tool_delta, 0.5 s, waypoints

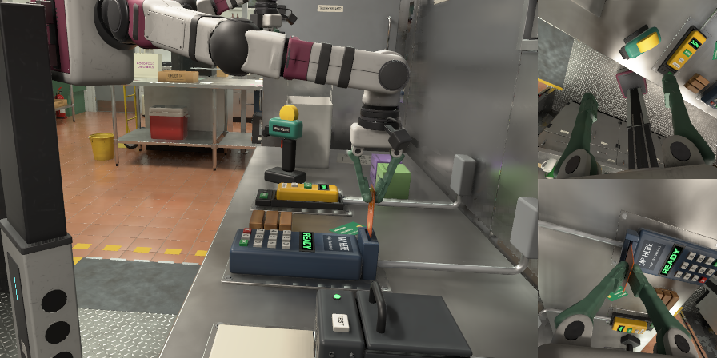R 187 246 772, 1 100 1, -100 0 7, 0. L -10 43 1362, 0 100 0, 65 0 -76, 100. Camera 397, 1 28 96, 100 -3 0

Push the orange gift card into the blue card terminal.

R500501510500500500500 L500500500
